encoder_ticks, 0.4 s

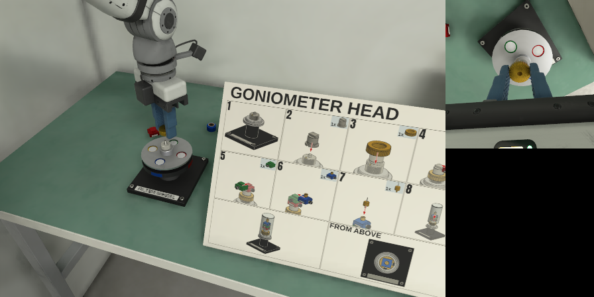R joints 16 25 105 0 51 -163, 551 -141 132, 0 0 -100, -54 -84 0, 28. Torso joints 481. Base. Camera 54 -404 527, 75 21 -63, 27 -96 0
2230,2328,3238,2046,2627,192,28,481,0,0,2048

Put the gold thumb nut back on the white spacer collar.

2232,2321,3259,2046,2615,187,0,481,0,0,2048
